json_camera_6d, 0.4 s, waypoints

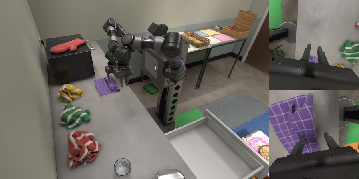R -180 -94 1352, 0 78 63, 90 -27 34, 66. L -66 -34 1016, 0 78 63, -90 27 -34, 24. Camera 1739, 0 -78 -63
{"right": {"position": [-0.180, -0.094, 1.352], "rotation": [-0.429, -0.566, 0.704, 0.903, -0.267, 0.335], "gripper": 0.066}, "left": {"position": [-0.066, -0.034, 1.016], "rotation": [0.429, 0.567, -0.703, -0.903, 0.267, -0.336], "gripper": 0.024}}

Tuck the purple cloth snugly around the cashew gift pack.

{"right": {"position": [-0.191, -0.084, 1.353], "rotation": [-0.429, -0.566, 0.704, 0.903, -0.268, 0.335], "gripper": 0.066}, "left": {"position": [-0.066, -0.034, 1.016], "rotation": [0.429, 0.567, -0.703, -0.903, 0.268, -0.336], "gripper": 0.024}}
